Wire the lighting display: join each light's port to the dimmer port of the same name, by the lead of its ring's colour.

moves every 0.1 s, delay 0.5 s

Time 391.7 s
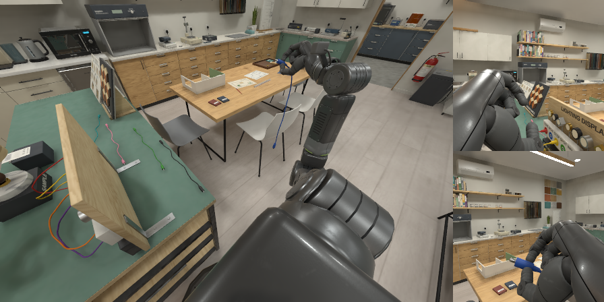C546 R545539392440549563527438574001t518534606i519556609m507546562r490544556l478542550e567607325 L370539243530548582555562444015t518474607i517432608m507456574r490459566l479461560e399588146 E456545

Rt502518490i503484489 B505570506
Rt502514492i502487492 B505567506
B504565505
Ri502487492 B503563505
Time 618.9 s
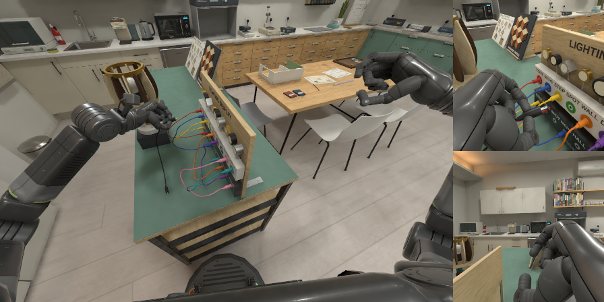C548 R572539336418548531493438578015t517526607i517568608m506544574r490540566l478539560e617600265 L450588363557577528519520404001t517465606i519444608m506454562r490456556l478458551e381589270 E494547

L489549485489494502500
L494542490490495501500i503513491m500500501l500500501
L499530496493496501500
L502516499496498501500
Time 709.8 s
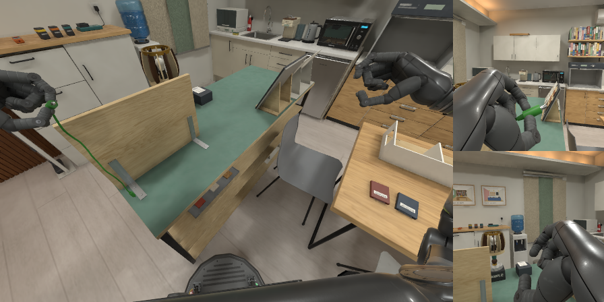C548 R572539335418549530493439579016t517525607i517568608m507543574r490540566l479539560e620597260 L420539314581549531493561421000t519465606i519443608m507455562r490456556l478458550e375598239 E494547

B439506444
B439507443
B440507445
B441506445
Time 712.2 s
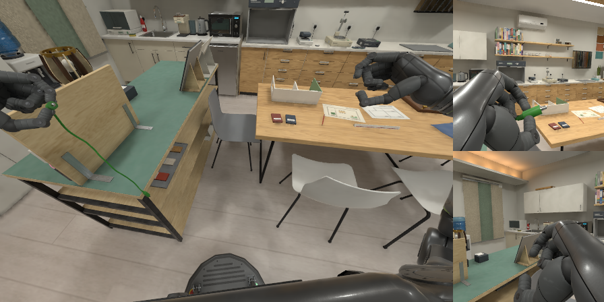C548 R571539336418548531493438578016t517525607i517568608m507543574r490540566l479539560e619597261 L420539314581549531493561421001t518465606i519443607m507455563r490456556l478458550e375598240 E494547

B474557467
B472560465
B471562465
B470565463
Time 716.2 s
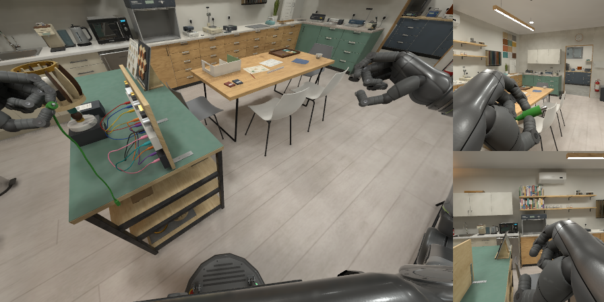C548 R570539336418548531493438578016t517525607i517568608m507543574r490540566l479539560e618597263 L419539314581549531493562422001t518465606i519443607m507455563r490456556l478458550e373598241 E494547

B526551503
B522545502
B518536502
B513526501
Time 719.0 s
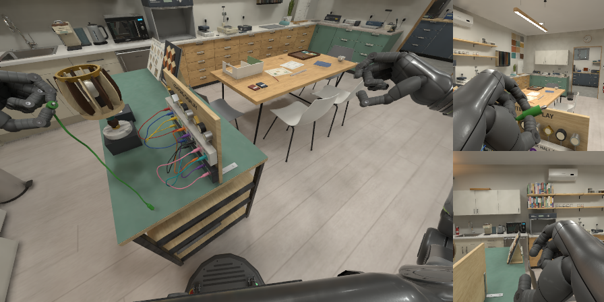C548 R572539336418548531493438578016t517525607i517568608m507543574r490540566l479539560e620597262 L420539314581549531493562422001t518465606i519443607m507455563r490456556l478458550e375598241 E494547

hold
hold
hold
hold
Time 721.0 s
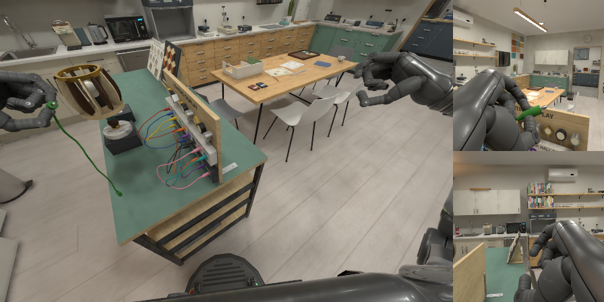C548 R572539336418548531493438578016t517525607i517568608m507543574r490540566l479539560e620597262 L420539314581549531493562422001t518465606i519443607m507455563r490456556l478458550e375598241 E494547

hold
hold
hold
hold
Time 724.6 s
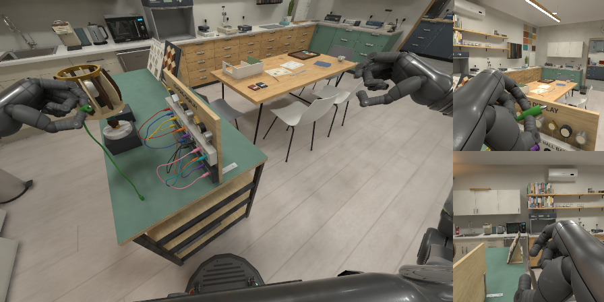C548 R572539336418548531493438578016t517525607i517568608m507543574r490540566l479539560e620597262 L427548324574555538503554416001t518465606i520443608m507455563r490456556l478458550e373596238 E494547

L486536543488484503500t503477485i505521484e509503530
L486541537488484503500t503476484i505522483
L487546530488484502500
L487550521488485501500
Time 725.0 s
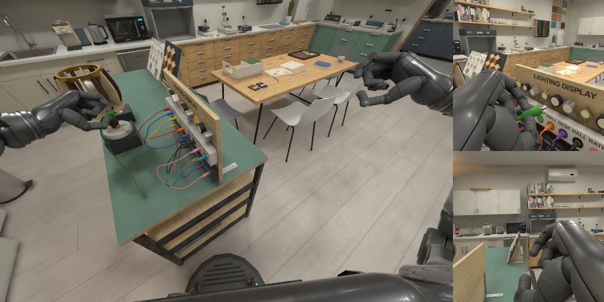C548 R572539336418548531493438578016t517525607i517568608m507543574r490540566l479539560e620597262 L422562342563565543519541411000t518465606i519444607m507455563r490456556l478458550e371590243 E494547

L488554513487485501500
L489556503487486500500
L490557496487486500500
L490556488487486499500t504478486i505521484
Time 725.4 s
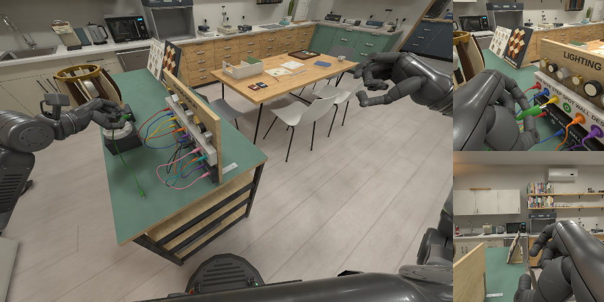C548 R572539336418548531493438578016t517525607i517568608m507543574r490540566l479539560e620597261 L416579356551574543536527411000t518464606i519443607m507455563r490456556l478458550e375593252 E494547

L491553482488486499500t503482489i504518488m500500499
L493553479488487498500t503486492i503514491r500500499
L495552481488488498500t502490495i502511494
L498543489490490498500
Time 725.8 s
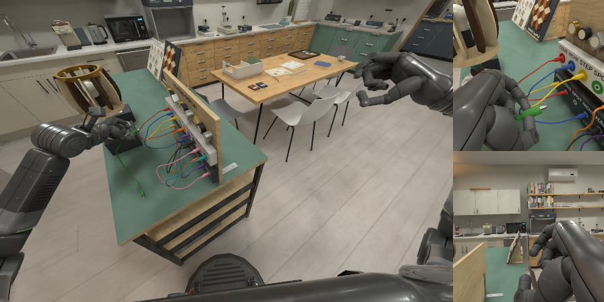C548 R572539336418548531493438578016t517525607i517568608m507543574r490540566l479539560e620597261 L411601359543582538553512416000t518464606i519443607m507455563r490456556l478458550e379599252 E494547

L501531497493493499500
L502516501
L500506501498499500500
hold
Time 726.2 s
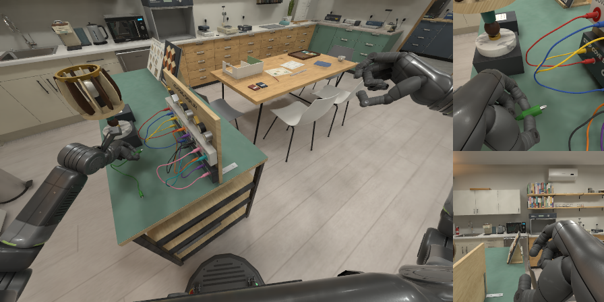C548 R572539336418548531493438578016t517525607i517568608m507543574r490540566l479539560e620597262 L408623352539586532567497426000t518464606i519443607m507455562r490457555l478458550e381605246 E494547

hold
hold
hold
hold
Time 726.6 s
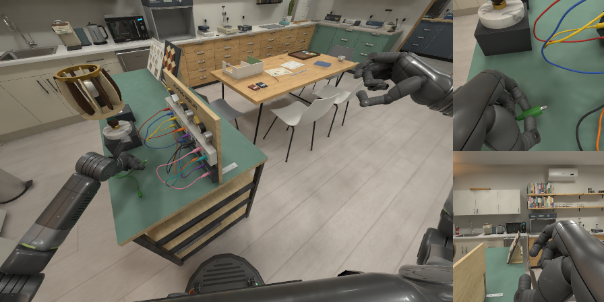C548 R572539336418548531493438578016t517525607i517568608m507543574r490540566l479539560e619597261 L409631351538588529572491431001t518465606i519443608m507455562r490457555l478458550e384608246 E494547

L500499499
hold
hold
hold
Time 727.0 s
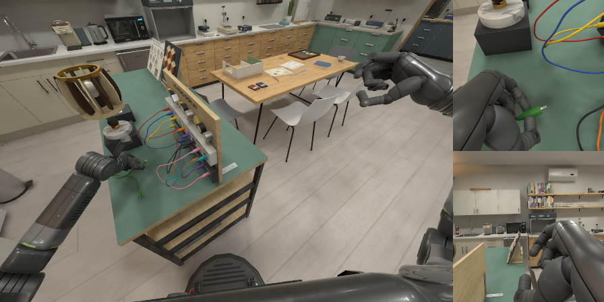C548 R572539336418548531493438578016t517525607i517568608m507543574r490540566l479539560e620597262 L409631351538588528572491431001t518465606i519443608m507455562r490457555l478458550e384608247 E494547

hold
L503500509500501500500
L508501519500503500500
L514501530500506500500
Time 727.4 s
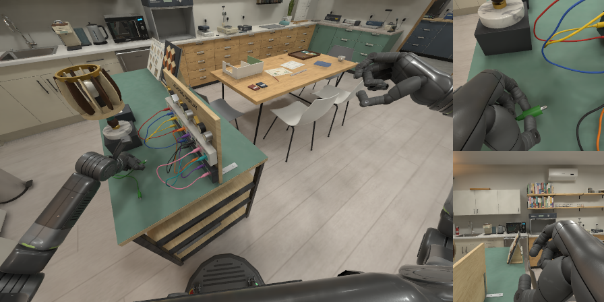C548 R572539336418548531493438578016t517525607i517568608m507543574r490540566l479539560e620597262 L409631350538588528572491431001t518465606i519443608m507455562r490457555l478458550e384608246 E494547

L517502537500507500500e514499535
L517502542500508500500
L516503542500507501500t501486492i503513491m500500501r500500501
L514503542500507501500t502484491i504515490
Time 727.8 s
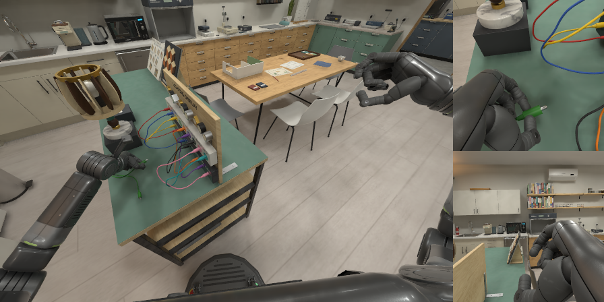C548 R572539336418548531493438578016t517525607i517568608m507543574r490540566l479539560e620597262 L410631354539588528571491430001t518465606i519443608m507455562r490457555l478458550e386608250 E494547

L512503544500506500500t502482489i504517488
L508503545500505500500t503479487i505519486
L508504544500505501500t503476484i505522484
L511506541500504501500t503475483i505523483
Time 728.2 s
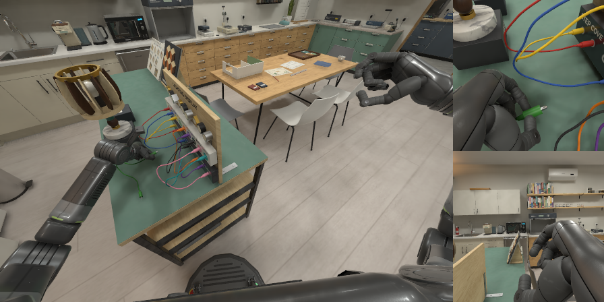C548 R572539336418548531493438578016t517525607i517568608m507543574r490540566l479539560e620597261 L417632369541588523563491423001t518465606i519443608m507455562r490457555l478458550e392607264 E494547

L517508537
L517508527
L515506518501500501500
L508503508i506524482
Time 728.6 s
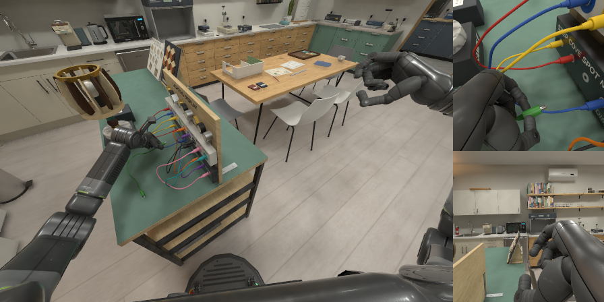C548 R572539336418548531493438578016t517525607i517568608m507543574r490540566l479539560e619597261 L421634386542589519557491418000t518464606i519443607m507455563r490457556l478458550e401603279 E494547

Lt503479486i504521485m500500499r500500499
Lt503482490i504518489m500499498r499499498l500500499
Lt502486493i503514492
Lt502488494i503513493r500500499
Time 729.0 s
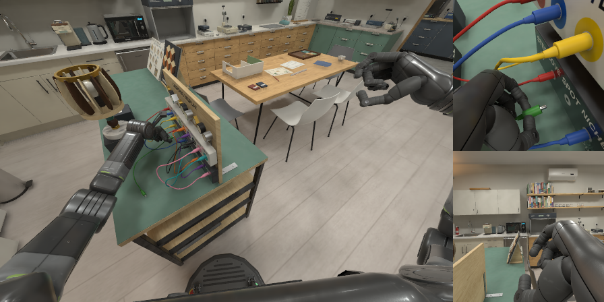C548 R572539336418548531493438578016t517525607i517568608m507543574r490540566l479539560e619597261 L427637398542589518555491417000t517464606i519443608m507455563r490457556l478458550e411599289 E494547

Lm500500501l500500501
hold
L499499498
Lm500501501r500500501l501500501
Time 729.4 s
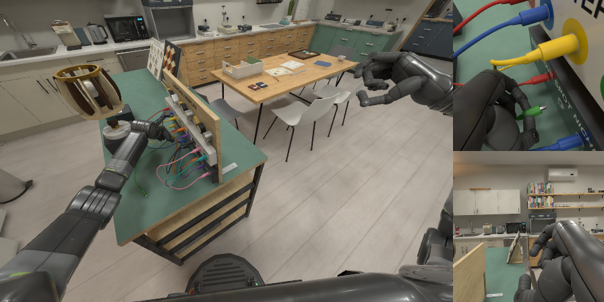C548 R572539336418548531493438578016t517525607i517568608m507543574r490540566l479539560e619597261 L428638399542589518555492417000t517464606i518443608m507454561r490456555l478458550e412599290 E494547

hold
hold
L502500501
L504502502
L506502504
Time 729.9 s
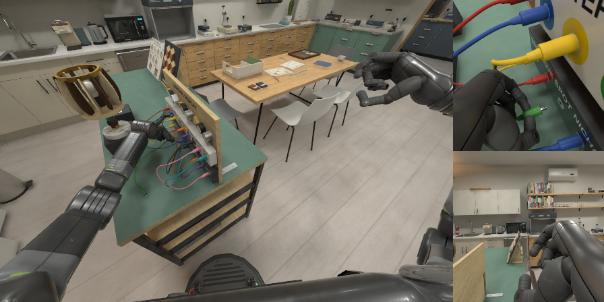C548 R572539336418548531493438578016t517525607i517568608m507543574r490540566l479539560e619597261 L428638398542589518555492417001t518465606i518443608m507454562r490457554l477458550e412599290 E494547

L506500504
L507498504
L506498503
L505498503
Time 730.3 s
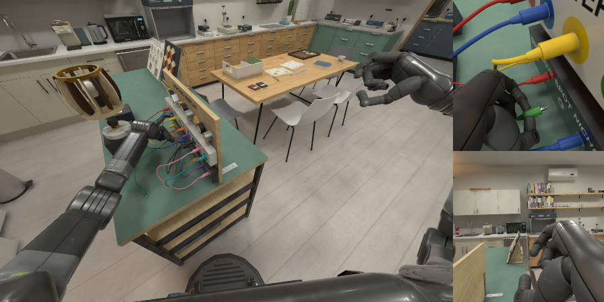C548 R572539336418548531493438578016t517525607i517568608m507543574r490540566l479539560e619597261 L429638399542589518555491417000t518465606i518443608m507455563r490457556l478458551e413599291 E494547

L504498502
L504498502500499499500
L504497501
L505497501t502486492i503514491
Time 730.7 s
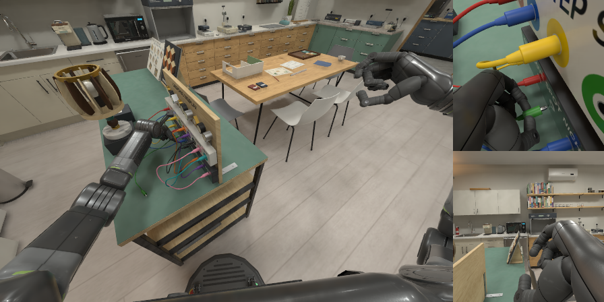C548 R572539336418548531493438578016t517525607i517568608m507543574r490540566l479539560e619597261 L432638401542589518555492417000t518465606i518443608m507455563r490457556l478458551e415598292 E494547

L505496501t503483490i504517489
L505497501500500500500t503481488i504519487
Lt504478486i505521485
L504497501t504476484i505523483
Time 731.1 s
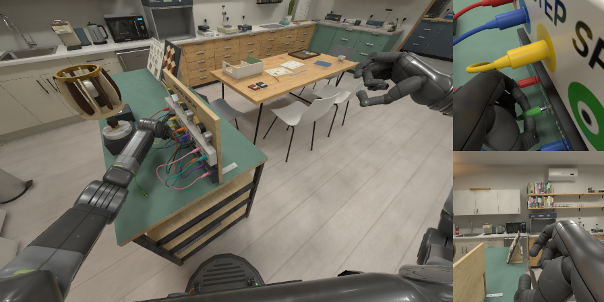C548 R572539336418548531493438578016t517525607i517568608m507543574r490540566l479539560e619597261 L433638402542589519556491417000t517465606i518443608m507455563r490457556l478458551e417597293 E494547

Lt505474482i506524481
hold
L503497501501500500500
L505496501
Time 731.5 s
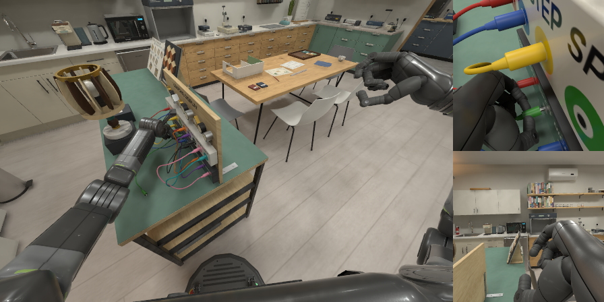C548 R572539336418548531493438578016t517525607i517568608m507543574r490540566l479539560e620597261 L434638402542589518556491418000t517464606i519443608m507455563r490457556l478458551e418597294 E494547

L510495502501499500500
L513494503500498500500
L515494504
L516493505501499500500
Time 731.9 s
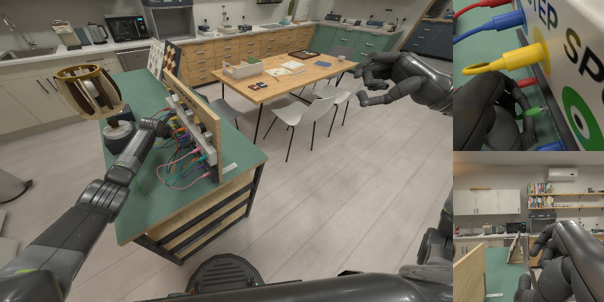C548 R572539336418548531493438578016t517525607i517568608m507543574r490540566l479539560e620597261 L434638402542589519556491418000t516464606i518443608m507455563r490457556l478458551e418597294 E494547

L515494504
L515494504501500499500
hold
L514495503
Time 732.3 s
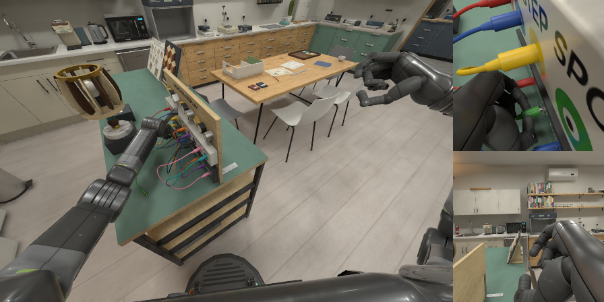C548 R572539336418548531493438578016t517525607i517568608m507543574r490540566l479539560e620597261 L436638403541589519558491419000t516463606i518443608m507455563r490457556l478458551e420597295 E494547

hold
hold
L504496501501503499500
L495498499502505499500
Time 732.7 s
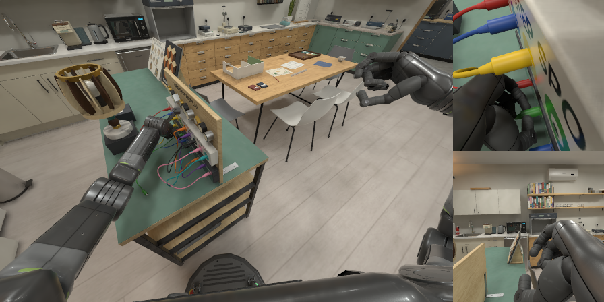C548 R572539336418548531493438578016t517525607i517568608m507543574r490540566l479539560e621597262 L437638403540589520560491421000t515463606i518443609m507455563r490457556l478458551e421596296 E494547

L494498498501505500500
hold
hold
hold
hold
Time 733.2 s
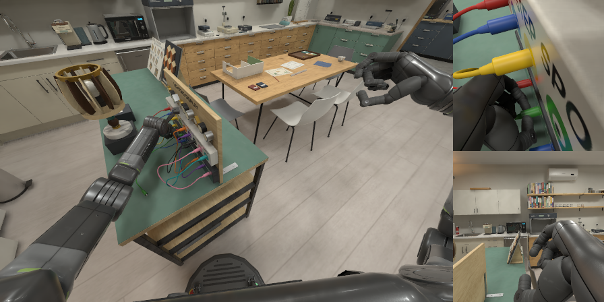C548 R572539336418548531493438578016t517525607i517568608m507543574r490540566l479539560e620597261 L436638403542589519558491419000t515463606i518443609m507455563r490457556l478458551e419597295 E494547

Lt505477484i506523483m500500501r500501501l501501501
Lt503488493i503512491m500501505r500502503l501502503
Lt501501499i500498498m500502508r500501505l501502506
Lt501507501i499493499m500500506r500502506l501502507
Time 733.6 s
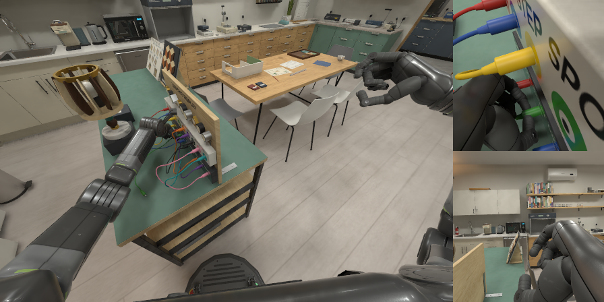C548 R572539336418548531493438578016t517525607i517568608m507543574r490540566l479539560e619597261 L434638402541589518556491418000t516463606i518443609m507455563r490457556l478458551e418597294 E494547

Lt500508502i499492500m500500504l500501505
Lt500507502i499493500m500500502r500500502l500501503
Lt500502499i500498500m499500504r500500502
Lr500500502
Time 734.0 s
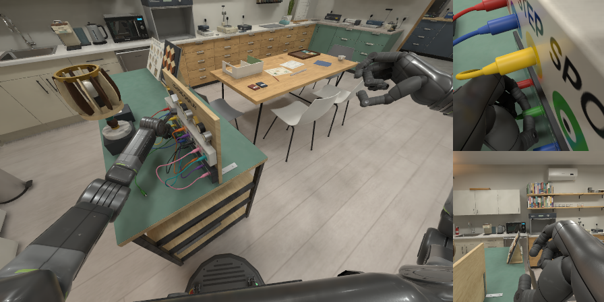C548 R571539335418548531493438578016t517525607i517568608m507543574r490540566l479539560e619597261 L435637402541589518556491417000t517464606i518442608m507456567r490458558l479460554e418597294 E494547

Lt500498498
L499499499i500501500m500500501r500500502
L497493498t500499500
L493482495
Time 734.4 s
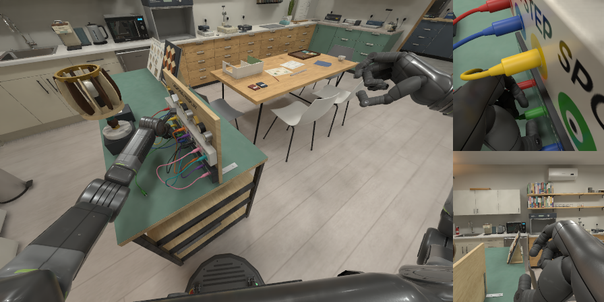C548 R571539336418548531493438578016t517525607i517568608m507543574r490540566l479539560e619597261 L434637402542589519556491418011t517472608i518435607m507457572r490459563l479461559e418597294 E494547

L483472489501501500500r500501501e478497492
L471467480501504500500
L460470473501509500500
L453475469501515499500
L454474470501520499500
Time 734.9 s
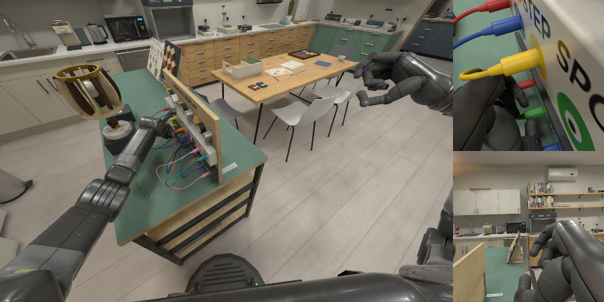C548 R571539336418548531493438578016t517525607i517568608m507543574r490540566l479539560e619597261 L434636402542589519556491418009t517470606i518436608m506457574r490459565l479461559e416596294 E494547

L463464476501522499500
L476456476502522499500
L486457468502521499500
L493469456502521499500
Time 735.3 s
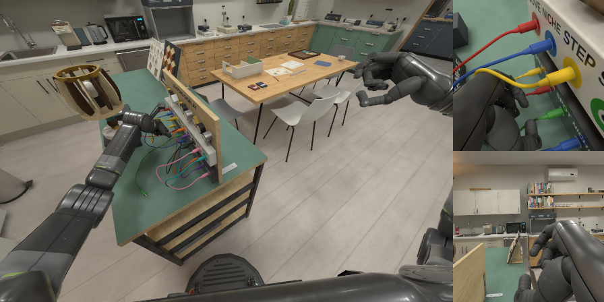C548 R571539335418548531493438578016t517525607i517568608m507543574r490540566l479539560e619597261 L423625395542589517550493413009t517470606i518436608m506457574r490460566l479461559e402596286 E494547

L494481446501521499500
L494493441501521499500
L493498439501521499500
L494500440501521498500
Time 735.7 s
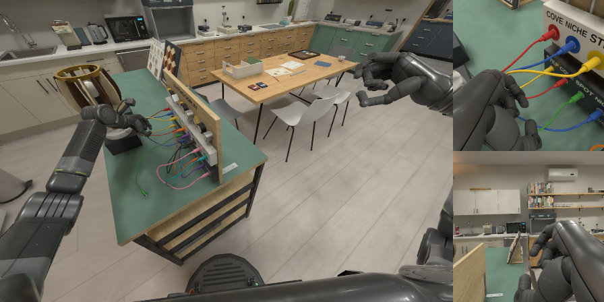C548 R572539336418548531493438578016t517525607i517568608m507543574r490540566l479539560e620598261 L410611384546588506523494403009t517470606i518436607m506457574r490460566l479461559e392590281 E494547

L494500440500522498500
L494503440500522498500
L494506441500521498500
L495515445500521498500
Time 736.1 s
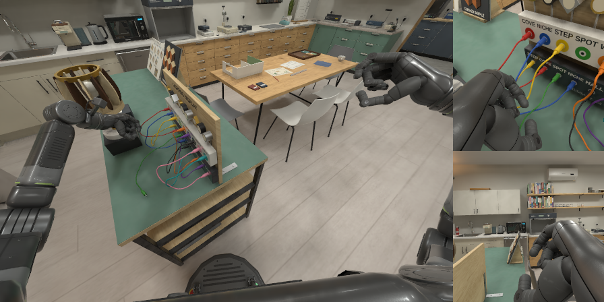C548 R572539336418548531493438578016t517525607i517568608m507543574r490540566l479539560e619598261 L408605364547588495495497400009t517470606i518436607m506457574r490460566l479461559e382592268 E494547

L496528452500521498500
L497542466500520498500
L499554483500517499500
L503559497500512499500
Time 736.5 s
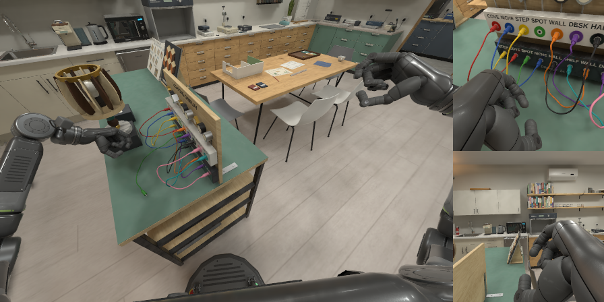C548 R572539336418548531493438578016t517525607i517568608m507543574r490540566l479539560e620598261 L405605340545588483467499406009t517470606i518436607m506457574r490460566l479461559e375593253 E494547

L507561505
L508553507499502500500
L508540507
L506524506
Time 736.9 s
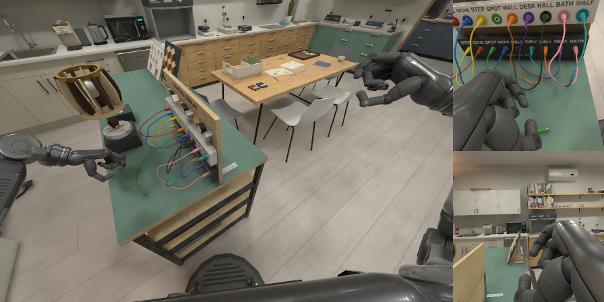C548 R572539336418548531493438578016t517525607i517568608m507543574r490540566l479539560e620598262 L404617323541587472443501418009t517470606i518436607m506457574r490460566l479461559e375596245 E494547

hold
hold
hold
L502505502t500503500i500497500
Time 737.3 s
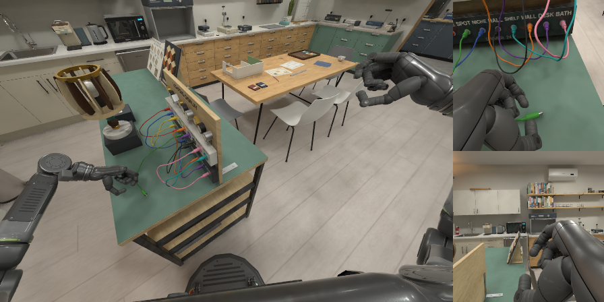C548 R572539336418548531493438578016t517525607i517568608m507543574r490540566l479539560e620597261 L406639324539586468436501423009t517470606i518436607m506457574r490460566l479461559e381604247 E494547

L505512505t500504500i500496500
L507518507500499501500
L507519507
L505517505
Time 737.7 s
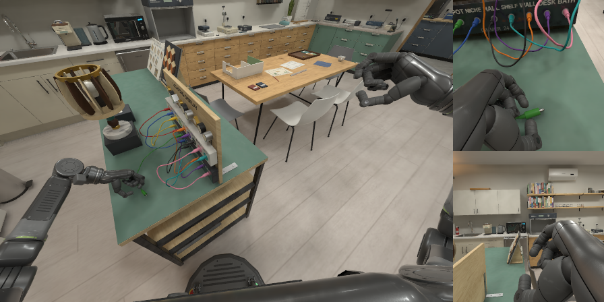C548 R572539336418548531493438578016t517525607i517568608m507543574r490540566l479539560e620598262 L407643326539587469436501423009t517470606i518436607m506457574r490460566l479461559e382605248 E494547

L502513502
hold
hold
Li499500500
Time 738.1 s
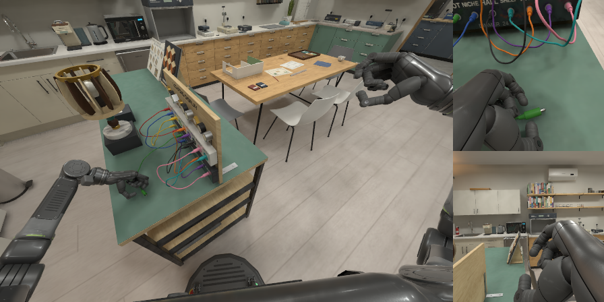C548 R572539336418548531493438578016t517525607i517568608m507543574r490540566l479539560e620597261 L409649328539587469437500422014t517474606i518432608m506457574r490460566l479461559e385607250 E494547

L499500500
Lt499501500
hold
hold
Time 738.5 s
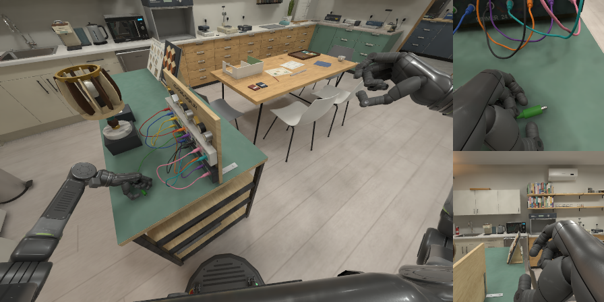C548 R572539336418548531493438578016t517525607i517568608m507543574r490540566l479539560e620598262 L410653328538587469437500422015t518474606i518432608m506457574r490460566l479461559e386608251 E494547

Lt500496500i500505500
hold
hold
Lt500497500i500505500
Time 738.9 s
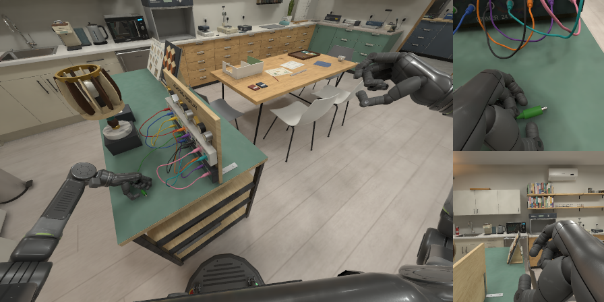C548 R572539336418548531493438578016t517525607i517568608m507543574r490540566l479539560e619598262 L410653328538587469437500422015t517474606i517432607m506457574r490460566l479461559e386608251 E494547

Li501505500
hold
Lt500498500i501505500
Lt500497500i500505500
Lt500497500i500505500
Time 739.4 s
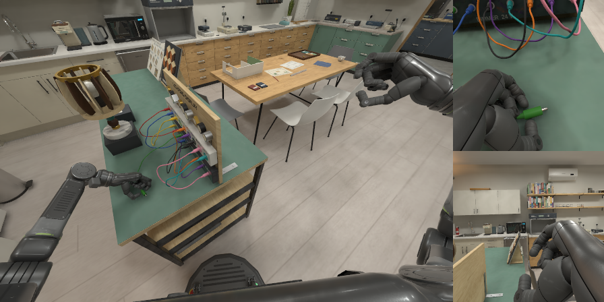C548 R572539336418548531493438578016t517525607i517568608m507543574r490540566l479539560e620598262 L410653328538587469437500422009t518470606i518437608m506457574r490460566l479461559e386608251 E494547

Lt500501500i500501500
Lt501490495i502510494m500500499r500499498l500499499
Lt502480489i504518488m500500497r500500497l501500498
Lt503477486i505520485l501500497
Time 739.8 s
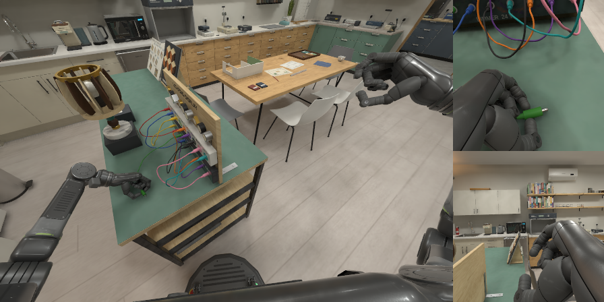C548 R572539336418548531493438578016t517525607i517568608m507543574r490540566l479539560e620598262 L410653328538587469437500422004t518468606i519442608m506457574r490460566l479461559e386608251 E494547

Lt502482490i504516490m500500497r500500497l501499497
Lt502486493i503513493m500500497r500500497l501499497
Lt501488494i502512494m500500497r500500497
Lm500500497r500500497l500500498
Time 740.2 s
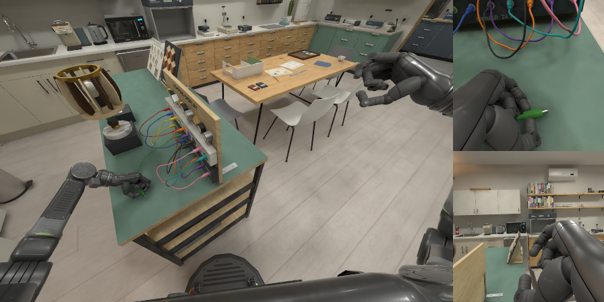C548 R572539336418548531493438578016t517525607i517568608m507543574r490540566l479539560e620598262 L410653328538587469437500422001t518466606i519444607m506457573r490460565l479461558e386608251 E494547

Lm500500497l500500498
Li499512492m500500497r499500497l500500498
Lt502485491i499514490m500500497r499499497l500499498
Lt503483490i499516489m500500497
